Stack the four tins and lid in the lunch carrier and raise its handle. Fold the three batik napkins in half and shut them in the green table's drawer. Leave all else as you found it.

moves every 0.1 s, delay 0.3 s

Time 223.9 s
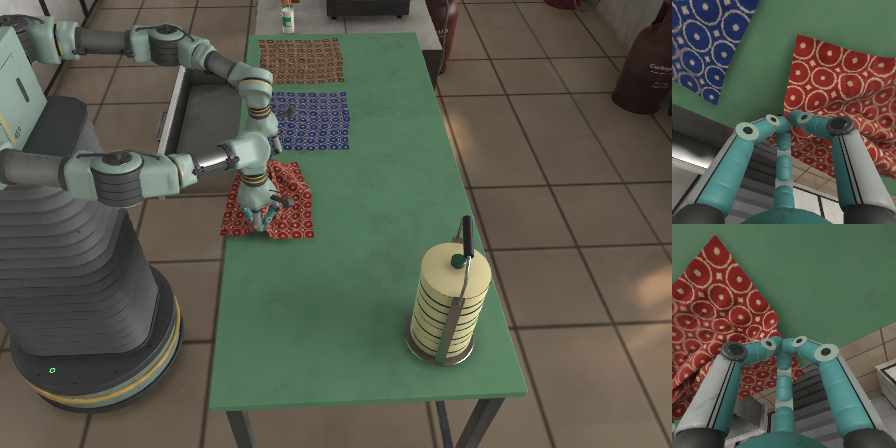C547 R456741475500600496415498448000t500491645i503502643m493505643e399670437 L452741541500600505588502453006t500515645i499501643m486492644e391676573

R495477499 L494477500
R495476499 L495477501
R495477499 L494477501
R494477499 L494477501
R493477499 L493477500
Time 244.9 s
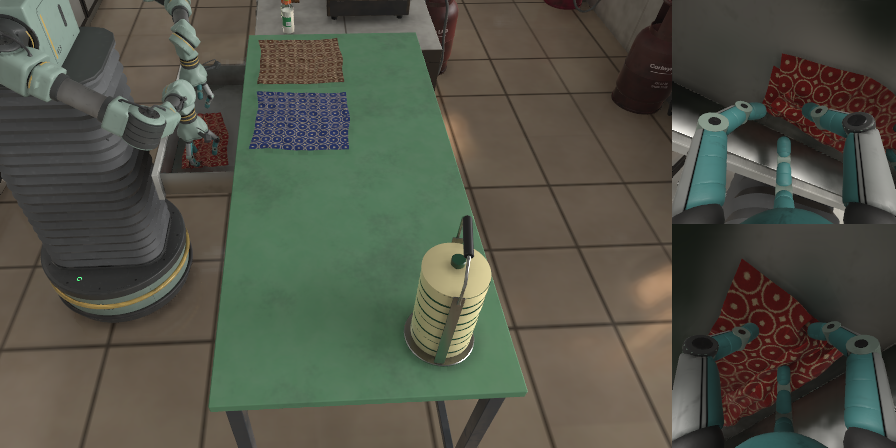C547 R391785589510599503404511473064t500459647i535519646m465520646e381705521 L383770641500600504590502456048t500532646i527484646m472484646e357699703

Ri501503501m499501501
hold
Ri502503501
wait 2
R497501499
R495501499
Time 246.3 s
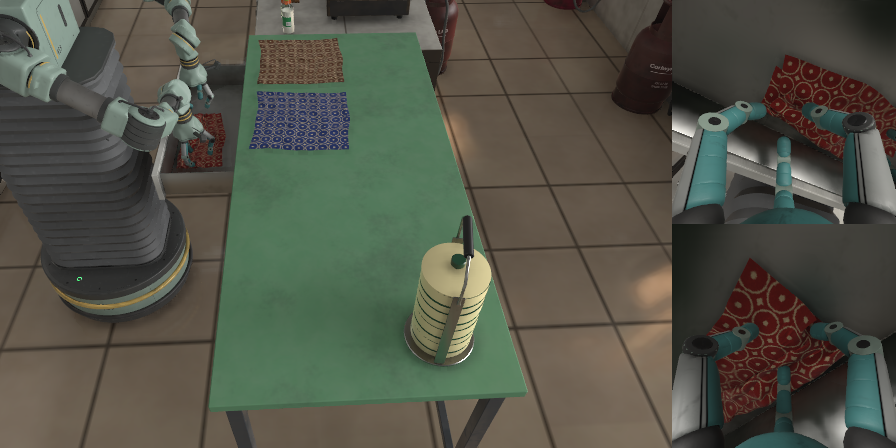C547 R388785589510599503404511473066t500459647i536522646m465520647e380706520 L383770641500600504590502456048t500532646i527484646m472484646e357699703

R492501499i500500501
R492501499
R491501499i500501501
R493501499
Ri500502500
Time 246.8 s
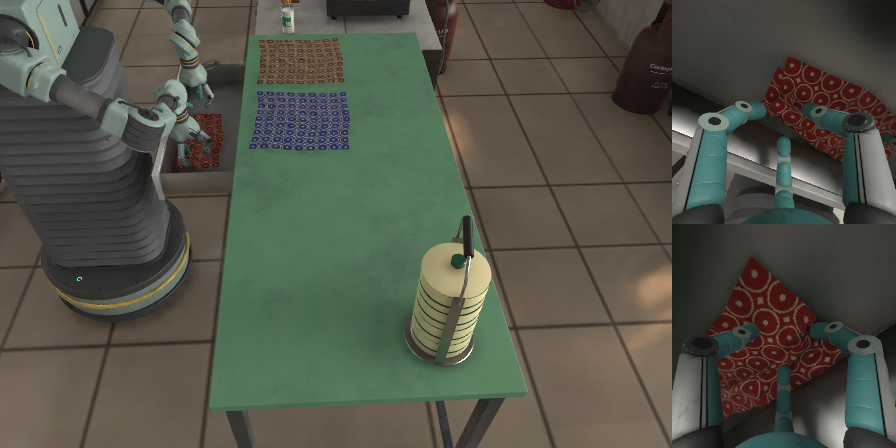C547 R385785589510599503404511473066t500459647i536520647m465520647e380706520 L383770641500600504590502456048t500532646i527484646m472484646e357699703

R497502499
hold
R498501499
hold
R499498499
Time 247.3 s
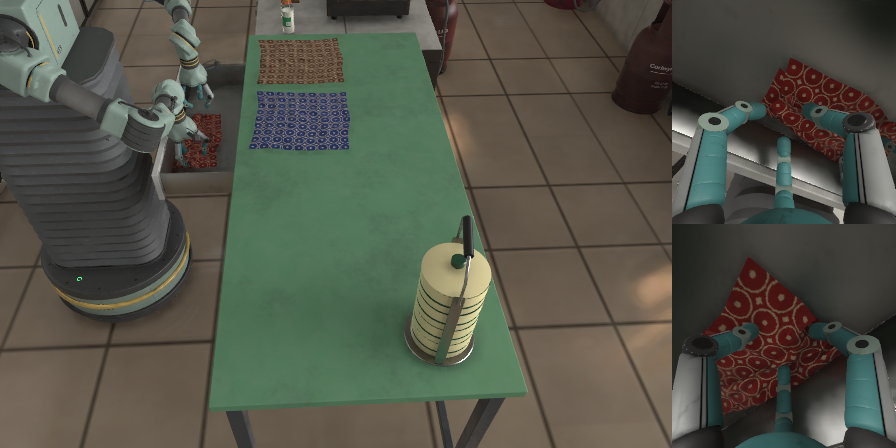C547 R383785589510599503404510473065t500459647i535520646m465520646e380707520 L383770641500600504590502456048t500532646i527484646m472484646e357699703

R500497499m499502501
R500495499
R501492499m499501500
R501490499i500499500m500499500
R502488499
R502489500
R501491500
hold
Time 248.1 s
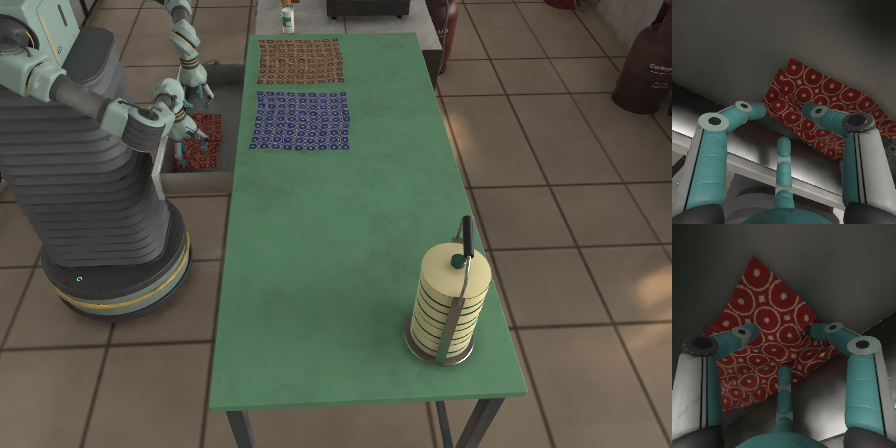C547 R384783588510599503404511473066t500459647i535521647m464521647e381705519 L383770641500600504590502456048t500532646i527484646m472484646e357699703

hold
hold
hold
R500499498499498500500t500492500i507504500m493504500
R501499496499497501500t500483500i514508500m486508500
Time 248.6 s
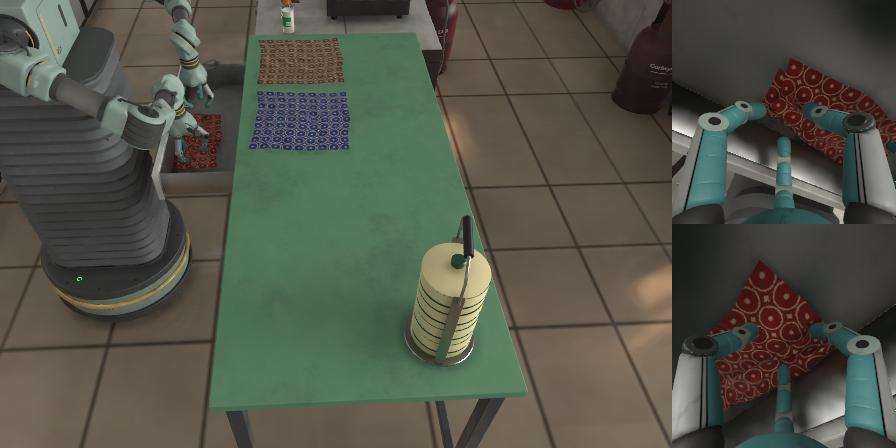C547 R384781589510599503404510473066t500459647i536521647m464521647e381704519 L383770641500600504590502456048t500532646i527484646m472484646e357699703

R503498492499494502500t500484500i514508500m486508500
R504498489498492502500
R505498486498490503500
R505498485497489503500
R505497484497488503500
R505497484497487503500
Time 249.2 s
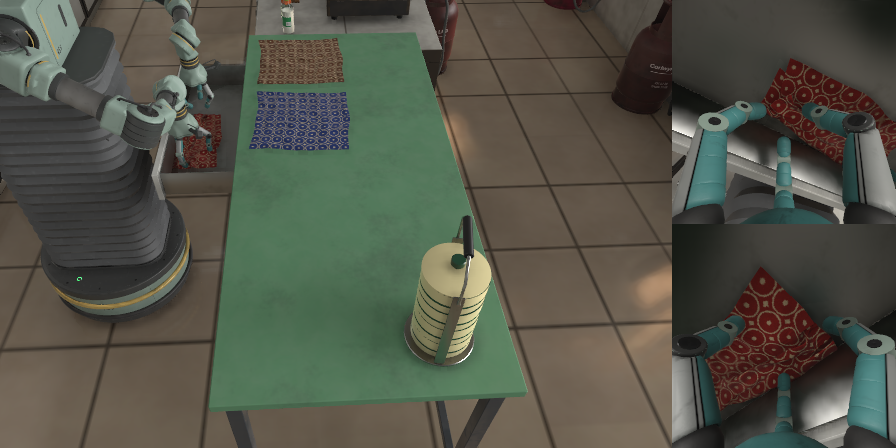C547 R386781585507600501407507464100t500442647i550529647m450529647e382702518 L383770641500600504590502456048t500532646i527484646m472484646e357699703

R505497483497487503500
R506497483497487503500
R505498484497488503500
R505498486497490503500
R503498489498492503500
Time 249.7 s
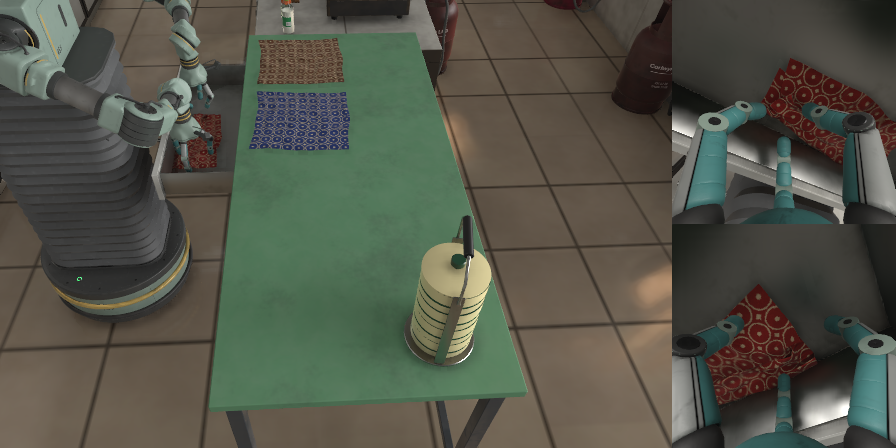C547 R388780579503600498414502449100t500442647i550529647m450529647e382697514 L383770641500600504590502456048t500532646i527484646m472484646e357699703

R502498492499494502500
hold
hold
R500499499
hold
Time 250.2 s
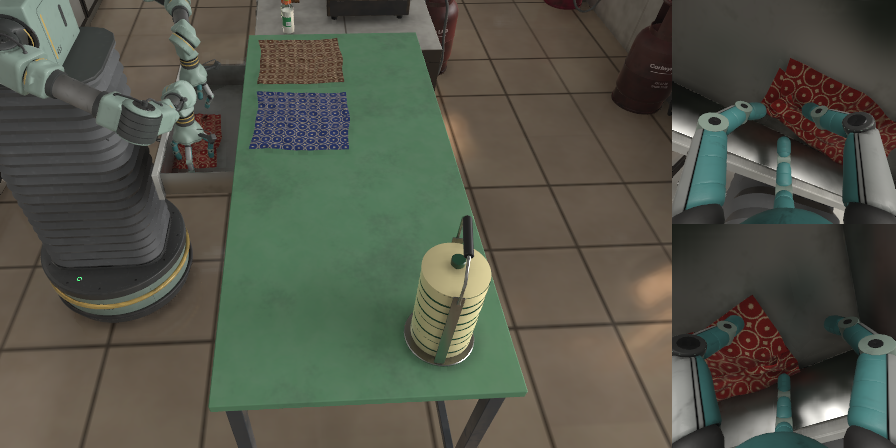C547 R390780575500600496420498440100t500442647i550529647m450529647e383695512 L383770641500600504590502456048t500532646i527484646m472484646e357699703

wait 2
L500500501500501500500t500503500i503498500m497499500
L501501502500503500500
R499500499 L503503504500505500500m498499500
R499501499 L504505506500506500500
R499502499 L506507508500508500500
R499502499499500501500 L507508510500509500500
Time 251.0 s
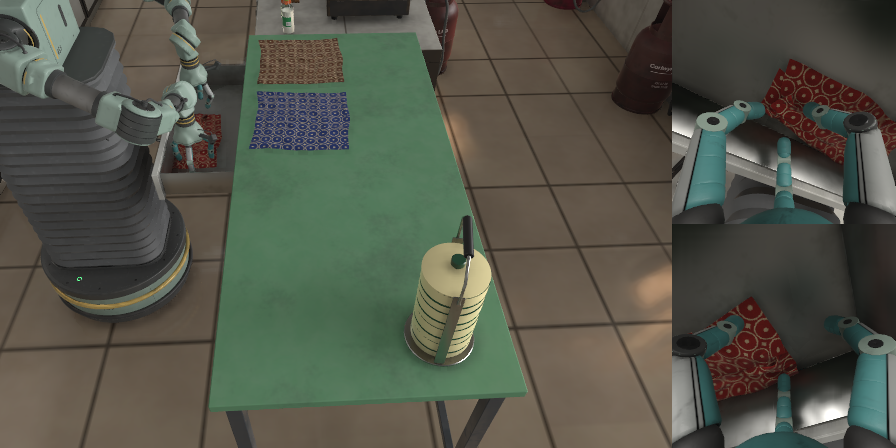C547 R390780575500600496420498439100t500442647i550529647m450529647e383695512 L384770642500600504589502455053t500534646i530483647m470483646e357699703

R499502499 L507509511500510500500
R499502499 L508509511500511500500
R499502499500500501500 L508509510500511500500
R500502498 L508509510501511500500
R500502498 L507509509501510500500
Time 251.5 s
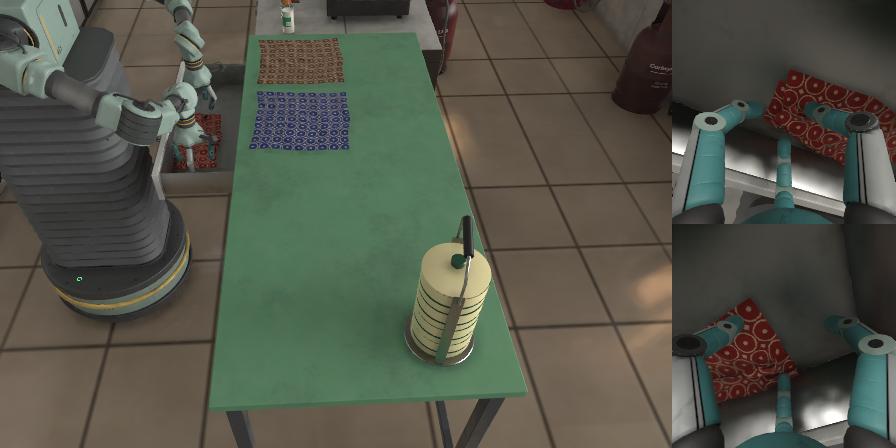C547 R390781574499600495420496440100t500442647i550529647m450529647e383695513 L386774645500600504583502445054t500535646i530482647m470483647e355699704

R500503498 L506511508500510500500
L505513506500507500500
R499502499500501501500 L503514504
R500502499 L501514502
L500512501
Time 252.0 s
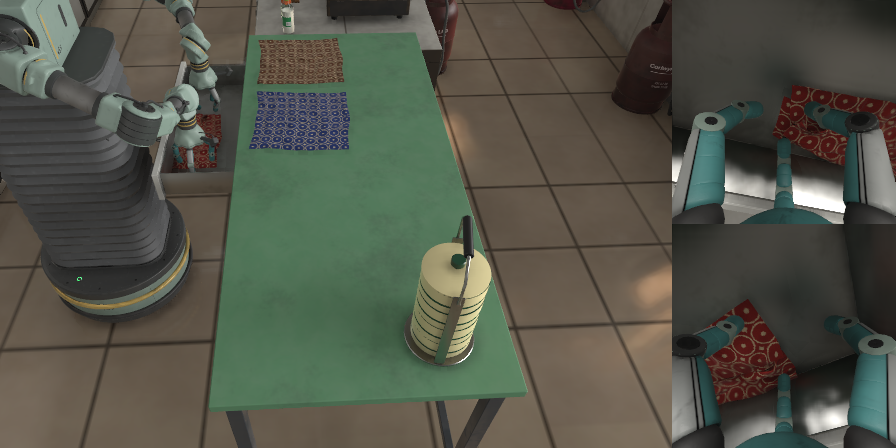C547 R390783574498600495420496440100t500442647i550529647m450529647e382696513 L390778649501600504574503433054t500535646i530482647m470483647e355699705

R500501499 L500510500
R499500499 L500507500
R499500499
hold
hold
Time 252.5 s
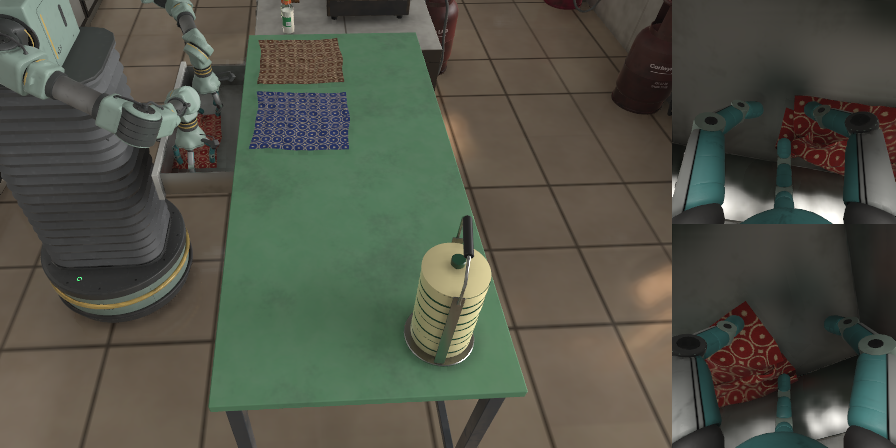C547 R390784574497600495420495440100t500442647i550529647m450529647e382697513 L390784650501600504573503432054t500535646i530482647m470483647e354702703

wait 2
L499499500
R499500500 L499500500
L499501500
R499501500 L499502500
R499502499 L499502499
L499502499
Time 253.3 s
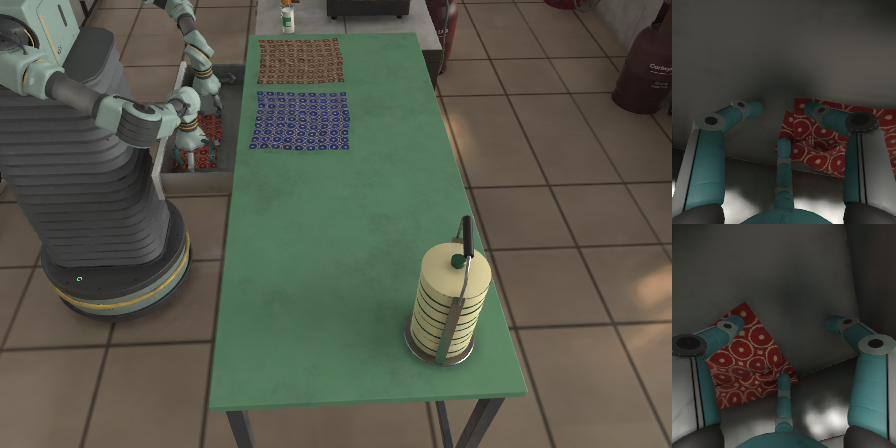C547 R390784573497600495420495440100t500442647i550529647m450529647e382697513 L390785650501600504573503432054t500535646i530482647m470483647e354702703

L499502500
R499500499 L499502500
R499501500 L499503500
R499502500 L499502500
R499502500
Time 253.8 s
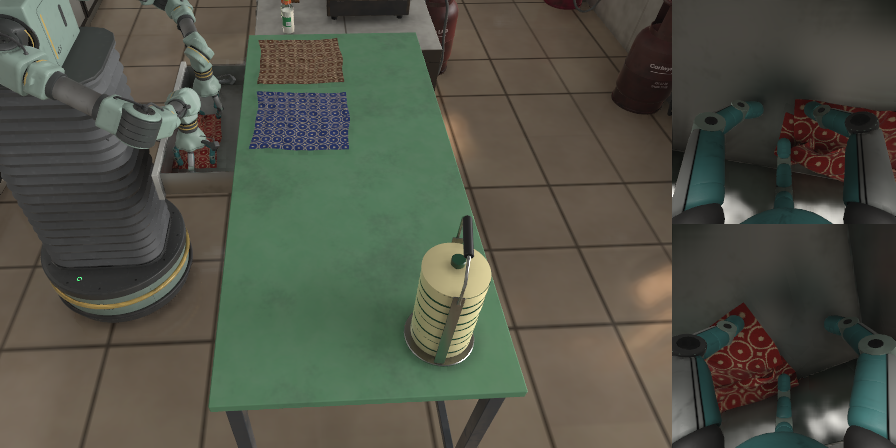C547 R390785573497600495420495440100t500442647i550529647m450529647e382698513 L390786650501600504573503432054t500535646i530482647m470483646e354703703

L499501500t500501501m499500501
hold
hold
Rt500499500 Lt500502501
R499501500500500499500
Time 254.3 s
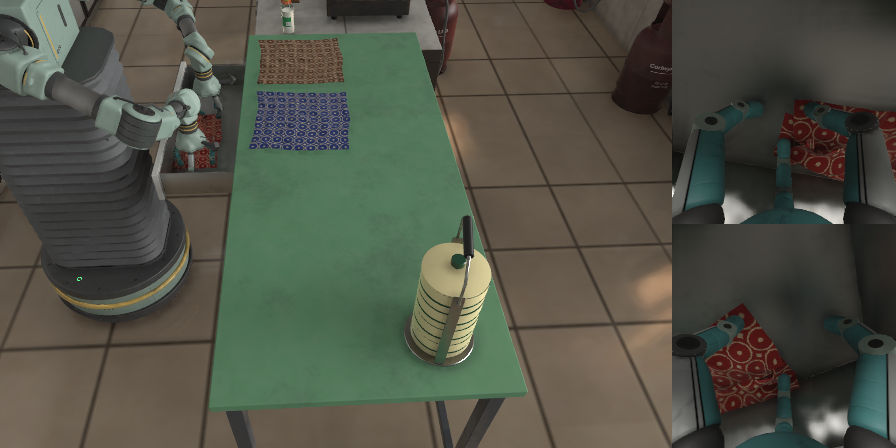C547 R390786573498600495420495440100t500442647i550529647m450529647e382698513 L391786650501600504573502432053t500534647i530482647m470482646e354703703

hold
R499501500500500498500
R499501499
hold
Rm499499500 Lt500503500m498500501
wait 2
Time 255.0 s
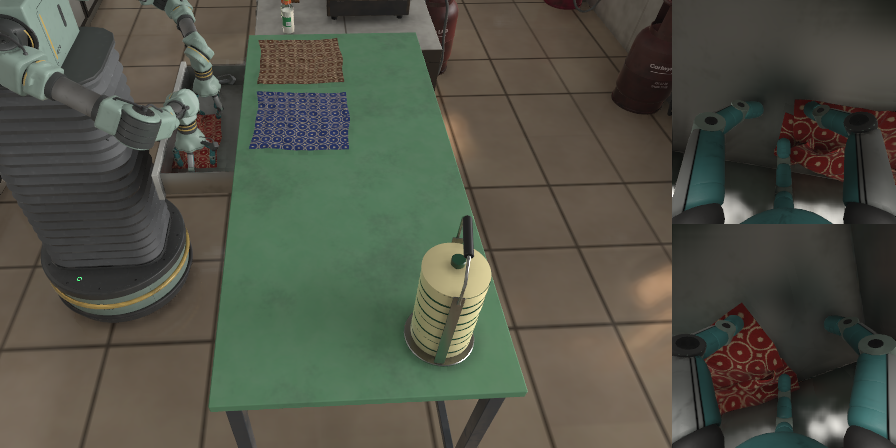C547 R390786573499600496420497440101t500442647i550529647m450529647e381698512 L391786650501600504573502432053t500534647i530482647m470482647e354703703

Rm499500500
hold
Rt500501500 Lm498500501
Lt500500501
R499501499499500500500
hold
Rm499499500
Lm498501500
Rt500491500i508504500m492504500 Lt500509500i507496500m490496500
R500501499t500482500i515508500m482510500 L498501501500499500500t500520499i514492500m480491499
R501501498t500477498i515508499m479512498 L497501502500497500500t500532498i520489500m471484498
Rt500481497i510505499m482510497 L497501502t500538496i523487500m465480496
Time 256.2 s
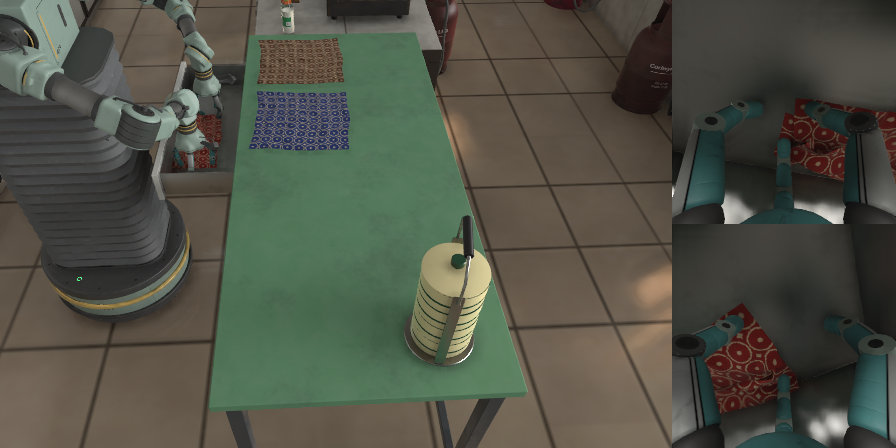C547 R390786573499600496420497440103t500440647i551530647m448529646e381698512 L391786650501600504573502432057t500536647i531482647m468482647e354703703

R501501497m492505498 L497501502501496500500t500529497i522487500m464479493
R501500497 L498501502t500511500m472484492
Rt500499500i500501500m499503499 L498500502501497499500t500499502m496496500
R500500497t500502500m500502499 L497499502500497500500m511505505
R501500497t500504502m502502500 L497500502500497500500t500496502m515508507
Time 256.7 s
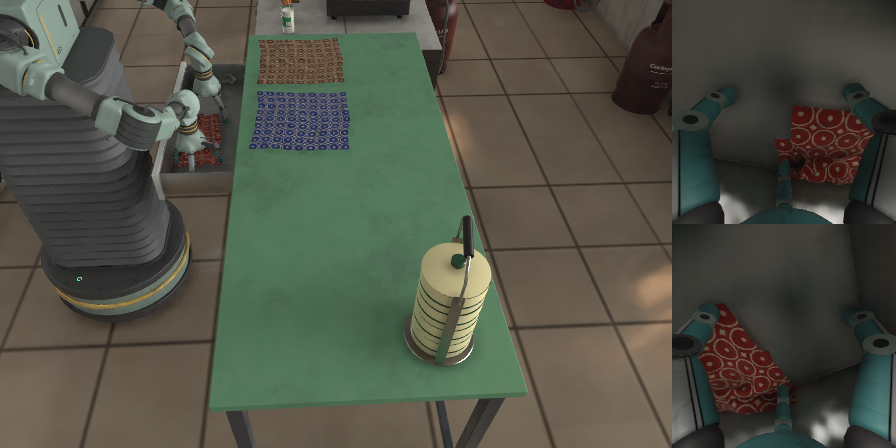C547 R391786573499600495420497440142t500415644i566538646m428540646e381698512 L390787651500600505576503435142t500580645i563463647m420455640e354703703

R501501497500501500500t500508503i495497501m505498502 L497501502500497500500t500495502
R501501498t500512504i490494503m511494505 L498502502500497500500t500494501m507504502
R501501497t500512504i490494503m512493505 L498502502t500495502i497502501m507504503
R501502497 L498502502501498500500t500493502i492505502m511506504
R501502496t500507502i496497501 L498502503501498500500t500492502i491506502m512507504
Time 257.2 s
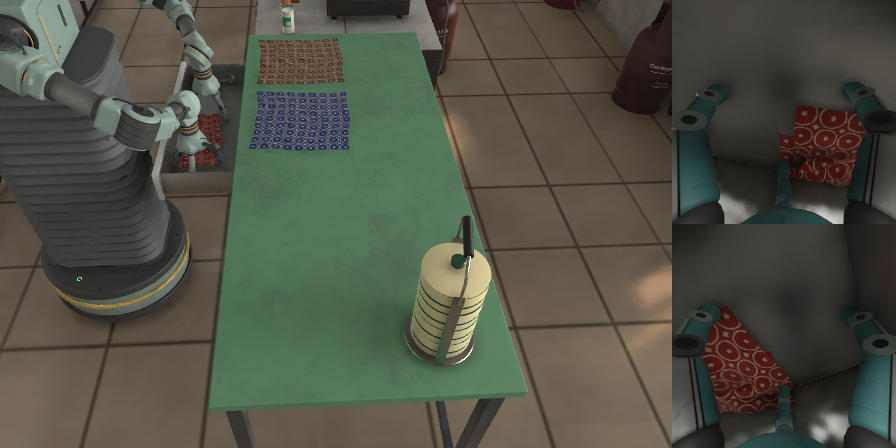C547 R392786572500600496420497441134t500422647i560535648m433540647e381698511 L389787652501600504578502438136t500576646i564463647m432461646e353704704

R501502497t500505501m506496502 L498502503501498500500
Ri499499500m505496501 L498502503501498500500i496503500
R500501498t500502500i501501499m503498500 L498502503502498499500i498501500m508505502
Rt500501499i502502498m502499499 L498502504502498499500t500497500i501499499m505503501
Ri503502498m500499499 L497502504i503498499m504502500
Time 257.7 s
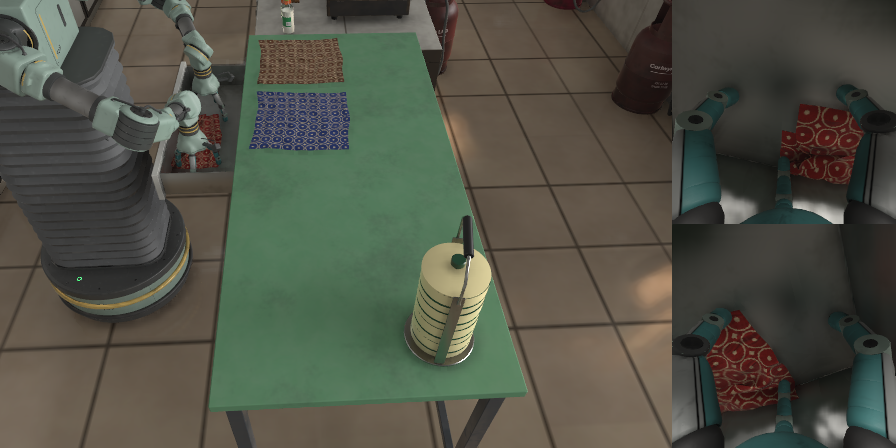C547 R392786572499600497420498441123t500428648i555531649m437537649e381698511 L389786652500600503580502439122t500571648i555469649m438464648e352704705

L497502504501498499500
Rt500502499i501500499m501499499 L497501503t500506499i509495498m497498499
Rt500502500 L497501503t500507499m496497499
L498501502501499499500m496497499
R499501500t500502500 L498501502t500505499
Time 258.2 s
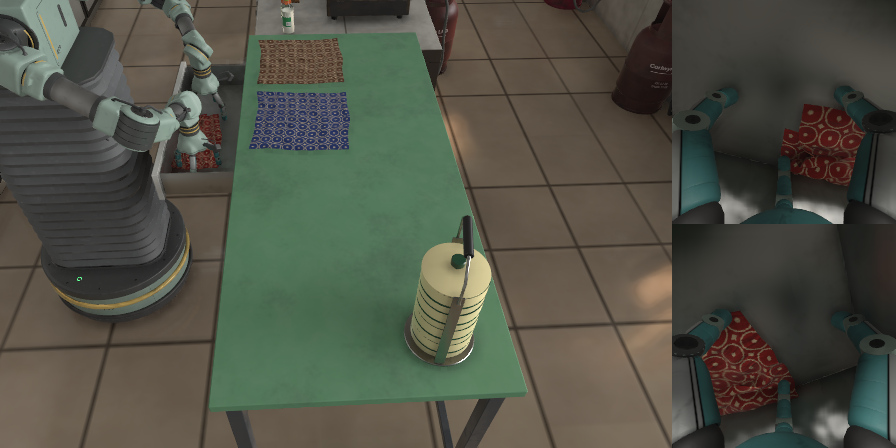C547 R392786571499600496419497441123t500429647i557533647m438536647e381698511 L388786653500600503581502442126t500572647i560466647m437464647e351704706

L498500501501499499500t500503499m499499500
L497500502
L497501502501499500500t500499499
Lt500497500m502501501
L498501502501499500500t500497501
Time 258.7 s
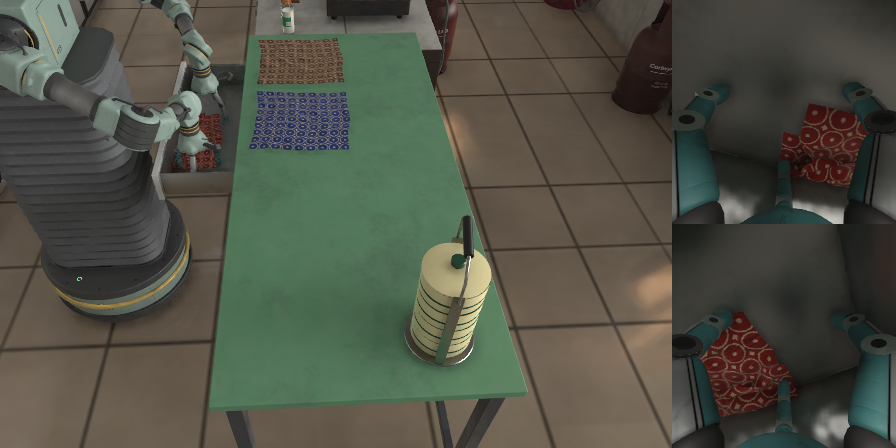C547 R392786571499600496419497441122t500430646i557533647m438536647e381698511 L388786654500600504582502443137t500578646i564463646m433461646e351704706

L498501502501499499500t500497501m503501501
Lm504501501
L498501502t500497501
L498501501t500497501m505502501
Lm505502502
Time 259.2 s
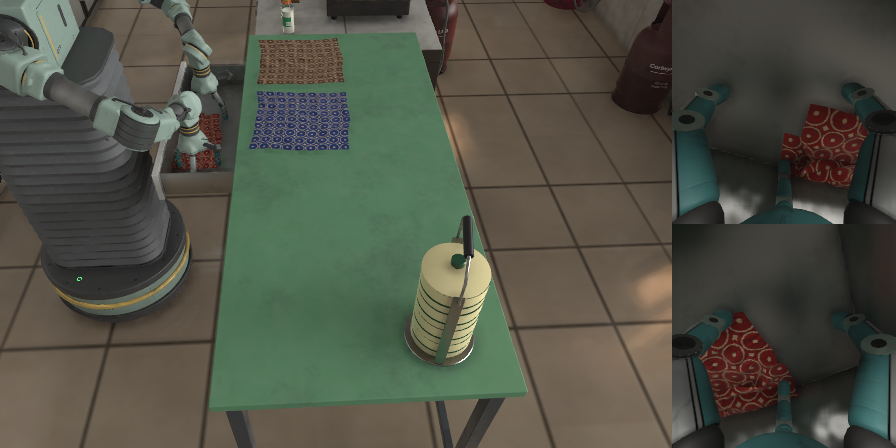C547 R392786571499600496419497441122t500430646i557533647m438536647e381698511 L387787655500600504583502444135t500576646i564463646m433462646e350704707

Lt500497501m505502502
Lt500497501m505502502
hold
Lm505502502
R499500499 L499501501
R499497499 L499498501m506503502
R499494499 L499495501
R499491499 L499492501
R499489500t500497500i506503500m499501500 L499490500t500501500
R499488500t500492500i509505500m495503500 L499488499m498499499
R499488500 L499488499500500500500m496498498
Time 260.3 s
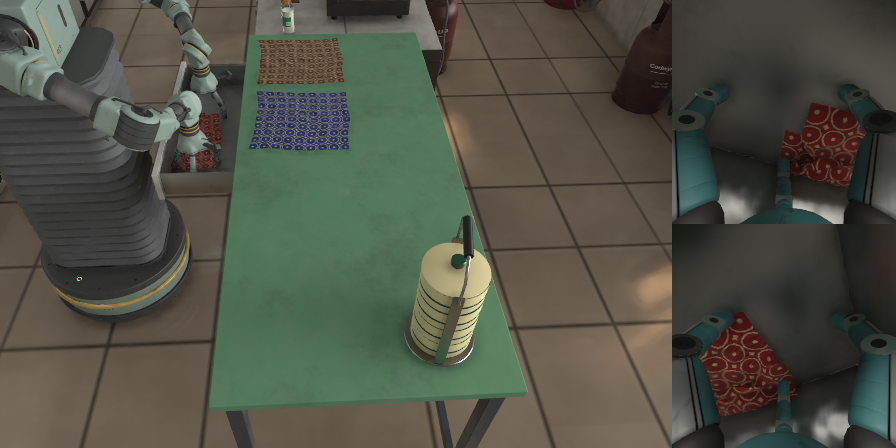C547 R392785571499600496419497441121t500431646i557533647m439535647e381697511 L387786655500600504583503444129t500573647i564463646m438464648e350703707

hold
hold
Lm499500500
hold
hold
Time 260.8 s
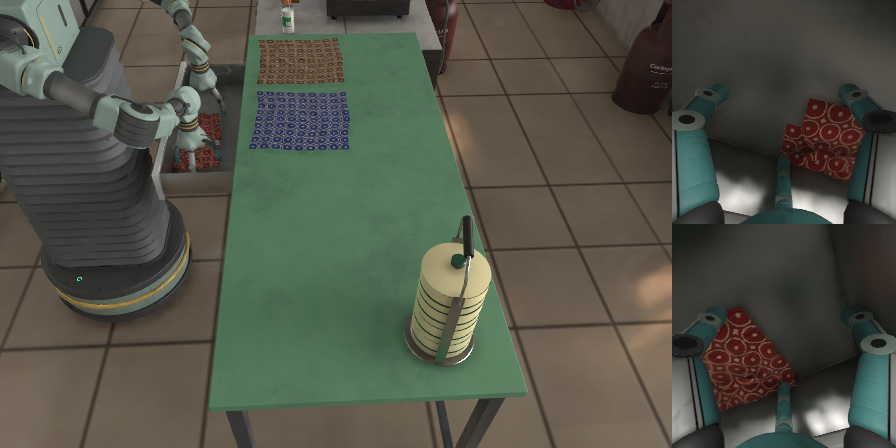C547 R392782571499600495419497441137t500423646i566538647m434538647e382695510 L387782655500600505583503444131t500574647i564463646m436463646e350701708

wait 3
L500498499
hold
hold
R500498500t500510500i493497500m507496500 L500498498500499500500t500492499i492504500m507504500
R501498501t500513500i490495500m510494500 L500498498500498500500t500488499i489506500m511506500
R503497502500501500500t500511500i491495500m510495500 L500497496500496500500i489506500m510506500
R504497503t500507500i491495500m509495500 L501497496500496500500t500493500i489506500m510506500
R504497503t500504500i491495500m510495500 L501497496500495500500t500496500i489506500m510506500
R504497503499501500500t500504500i491495500m509494500 L501497496500495500500t500496500i489506500m510506500
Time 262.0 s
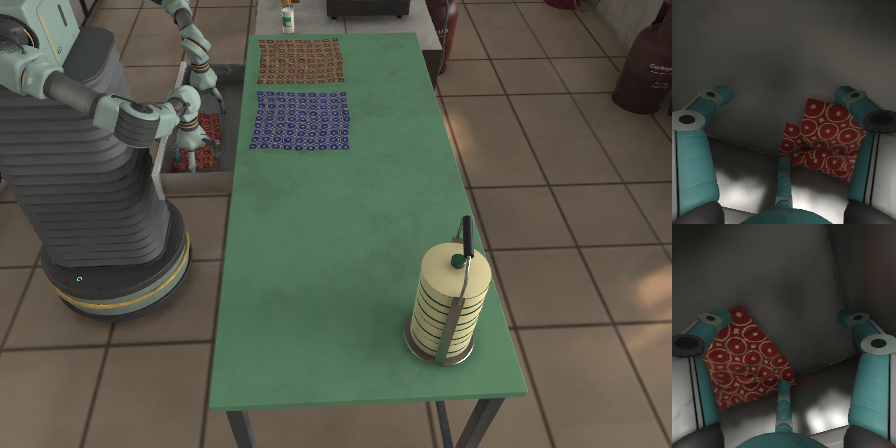C547 R393781571499600495419497441119t500433647i559534647m441534647e382695511 L387782655500600505583503445114t500565646i556468646m443467647e351701708

R504497502t500505500i491495500m509494500 L501497496500495500500t500494500i489506500m510506500
R504497502t500507500i491494500m510494500 L501497495501495500500t500492500i490506500m510506500
R504497503t500508500i490494500m510494500 L501497495501495500500t500491500i491505500m510506500
R504497503500501499500t500509500i491494500m509495500 L501496495501496500500t500491500i496503500m504502500
R504496503t500508500i496498500m505498500 L501496495500496500500t500489500i497502500m504502500
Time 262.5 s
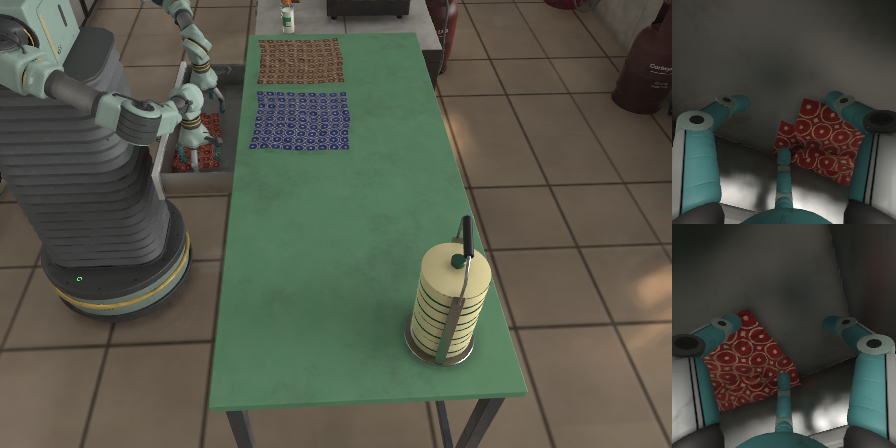C547 R394781573499600494419496442094t500441647i546527647m454526647e383694512 L388781653499600504587503451085t500556646i540476646m458476647e352702707

R504497503t500508500i496498500m503499500 L501496496500496501500t500496500i499501500m501501500
R505497503500501500500t500501500i497498499m503498499 L500497496500495501500t500497500i493504499m507504499
R504497503t500504499i491495498m508495498 L500497496500495501500t500497500i499501500m502501500
R504498502t500505500i499500500m500499500 L500497495500495500500t500495500
R504498502500501500500t500505500m498501500 L501497495500495500500t500495500
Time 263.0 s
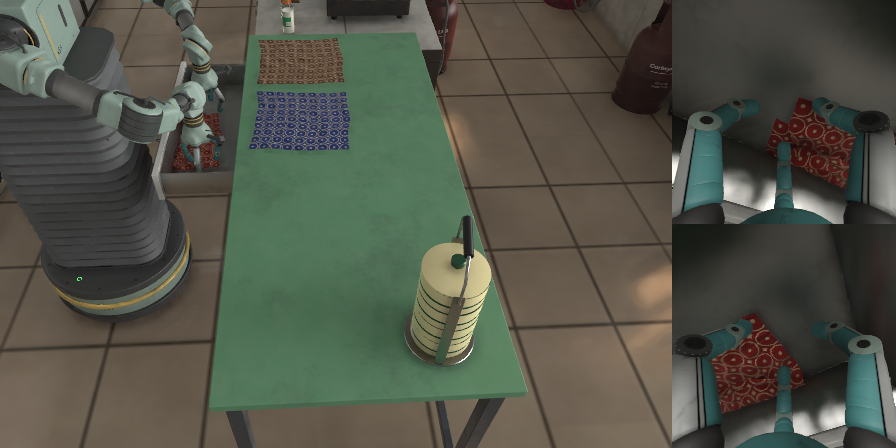C547 R396780574499600494418496443071t500454647i537521647m464521647e383694514 L389780651498600505590504456066t500544646i534480647m465480647e353702705

R504500502m496502501 L501497495500495500500t500498499i497502499m504502499
R504500503499501500500t500501500 L501497495500495500500t500499500i501499500m499500500
R503502503i501500500 L501497495500495500500m499500500
R502503502 L501497496501495500500
R502504501 L501498496501496500500m499499500
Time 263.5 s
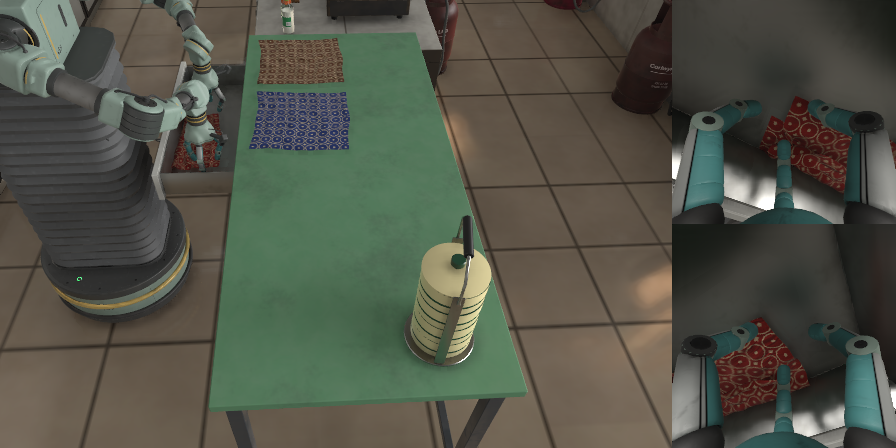C547 R399780575499600494417496444065t500459646i535520647m465520646e384694516 L389780650497600505593504463058t500539646i531482646m469482646e354702704

R501505500 L500499497501496501500
R500505500 L500502497500496501500
R499505500 L500505497
R499505500 L500509497
R499505500 L499510498
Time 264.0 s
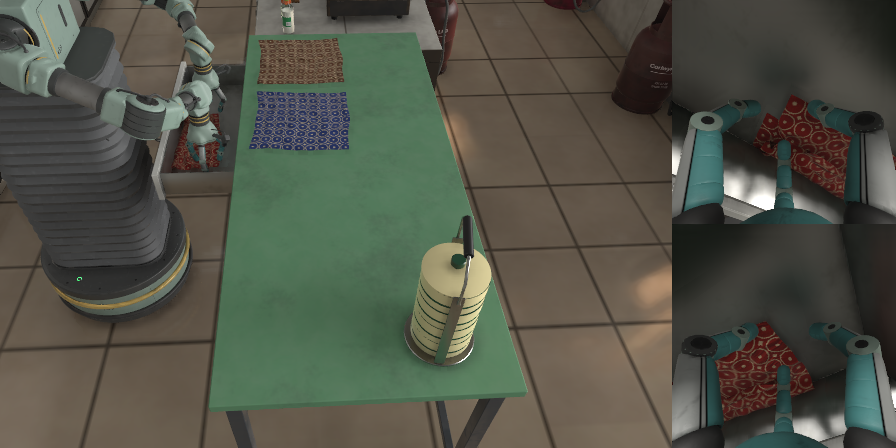C547 R400782576499600493417495444066t500459646i535520647m465520647e384695517 L390779648496600506595505469061t500539646i533481646m467481646e355703702

R499504499 L499510499
R499503499 L499508500
L499505500
hold
R499499500
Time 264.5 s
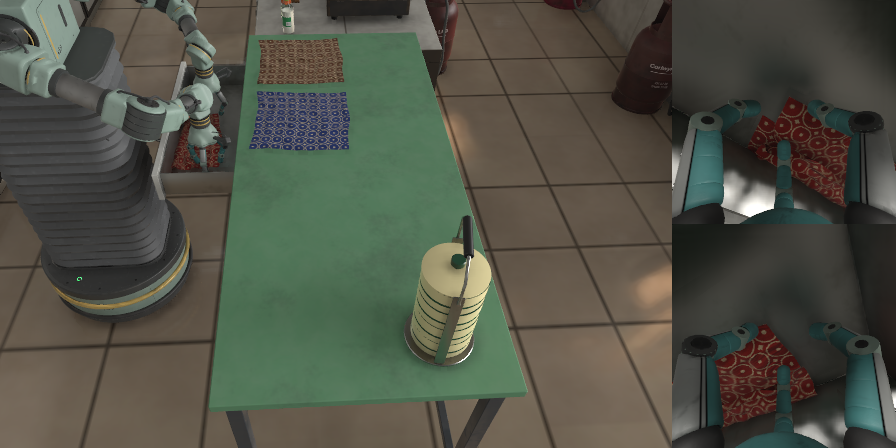C547 R400784576499600493417495444066t500459646i535520647m465520647e384697518 L390784647496600505595506471061t500539646i533481646m467481646e355705701

R499499500
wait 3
R499501499 L499501500
R499502499 L499502500
R499503499 L499503500
R499503500 L499503499
